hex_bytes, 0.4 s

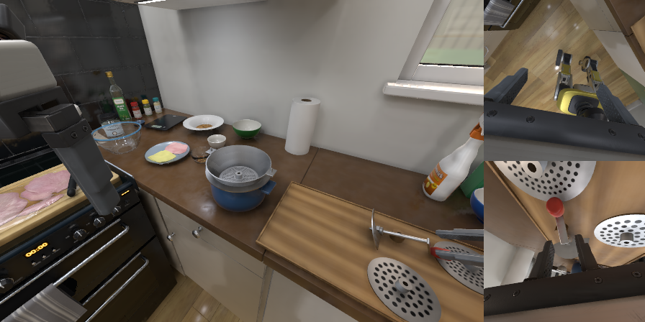R 433 359 209, -35 74 57, -48 38 -79, 34. L -187 121 113, 0 100 0, 100 0 5, 110. Base. Camera 1354, 0 57 82, 100 0 0

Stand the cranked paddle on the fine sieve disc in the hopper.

7FF7F6A07800800800B0C800800800800800800000800800800
